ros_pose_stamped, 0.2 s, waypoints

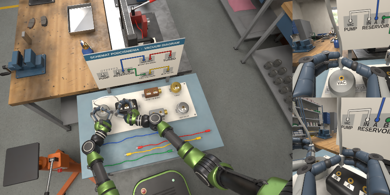R 664 107 146, 91 40 -5, 41 -90 16, 3, tips 0 -9 126, 12 10 131, -12 12 131. L 674 213 141, 99 -10 -1, -10 -98 -18, 3, tips 0 9 126, 12 -11 131, -12 -12 131. Base. Camera 255 85 1075, 39 -13 -91, -31 -95 0
right_pose: {position: {x: 0.6639, y: 0.1069, z: 0.1456}, orientation: {x: -0.695, y: -0.206, z: -0.683, w: 0.089}}
right_gripper: {position: 0.0027}
right_thumb: {thumb_x: 0.0000, thumb_y: -0.0088, thumb_z: 0.1261}
right_index: {index_x: 0.0115, index_y: 0.0102, index_z: 0.1313}
right_middle: {middle_x: -0.0115, middle_y: 0.0117, middle_z: 0.1308}
left_pose: {position: {x: 0.6743, y: 0.2130, z: 0.1407}, orientation: {x: -0.703, y: 0.099, z: -0.704, w: 0.025}}
left_gripper: {position: 0.0030}
left_thumb: {thumb_x: 0.0000, thumb_y: 0.0089, thumb_z: 0.1260}
left_index: {index_x: 0.0115, index_y: -0.0109, index_z: 0.1311}
left_middle: {middle_x: -0.0115, middle_y: -0.0116, middle_z: 0.1307}
base: {forward: 0.0000, left: 0.0000, turn_left: 0.000}

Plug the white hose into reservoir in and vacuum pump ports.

right_pose: {position: {x: 0.6639, y: 0.1076, z: 0.1369}, orientation: {x: -0.695, y: -0.206, z: -0.683, w: 0.089}}
right_gripper: {position: 0.0000}
right_thumb: {thumb_x: 0.0000, thumb_y: 0.0045, thumb_z: 0.1177}
right_index: {index_x: 0.0115, index_y: -0.0038, index_z: 0.1221}
right_middle: {middle_x: -0.0115, middle_y: -0.0031, middle_z: 0.1225}
left_pose: {position: {x: 0.6742, y: 0.2135, z: 0.1314}, orientation: {x: -0.703, y: 0.099, z: -0.704, w: 0.026}}
left_gripper: {position: 0.0000}
left_thumb: {thumb_x: 0.0000, thumb_y: -0.0043, thumb_z: 0.1178}
left_index: {index_x: 0.0115, index_y: 0.0036, index_z: 0.1216}
left_middle: {middle_x: -0.0115, middle_y: 0.0023, middle_z: 0.1227}
base: {forward: 0.0001, left: 0.0000, turn_left: 0.000}
